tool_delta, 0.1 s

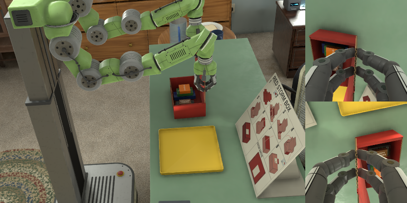R 152 985 1430, 2 98 19, -99 -1 14, 0, tips 18 -5 146, 18 7 146, -18 7 146, -18 -5 145. L 142 984 1713, 2 98 -19, 98 1 19, 0, tips 18 5 146, 18 -7 146, -18 -8 145, -18 4 146. Base. Camera 1172, -4 59 81, 100 8 0

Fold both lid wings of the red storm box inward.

R500511499506500528500t500531479i500457467m500459468r500538470 L499489499493500472501t500470479i500544465m500540469r500458466
